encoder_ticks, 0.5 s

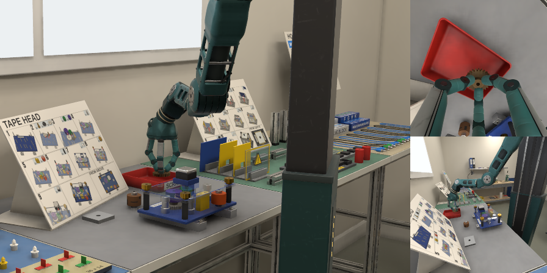R joints 59 26 65 29 -61 132, 373 -401 912, 0 0 -100, -95 32 0, 17, tips 0 -17 152, 13 8 152, -15 9 152. Torso joints 835. Base. Camera -253 1548 1401, 24 -95 -19, -97 -25 3
2722,2339,2786,2373,1351,3548,17,0,-17,152,13,8,152,-15,9,152,835,0,0,2048

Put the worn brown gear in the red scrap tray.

2726,2356,2672,2407,1435,3486,2,0,-9,148,5,3,147,-6,1,146,835,0,0,2048
